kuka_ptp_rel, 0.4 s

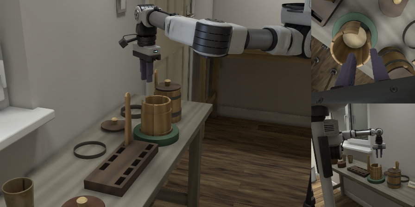R joints -59 96 86 103 -97 -92 80, 736 61 225, 0 0 -100, 83 -56 0, 26. Torso joints 645. Base. Camera 229 1261 613, 34 -87 -35, -93 -37 0

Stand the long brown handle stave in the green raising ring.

PTP_REL {A1 -6.85, A2 1.24, A3 -0.09, A4 -5.88, A5 -1.13, A6 -0.71, A7 -8.13}
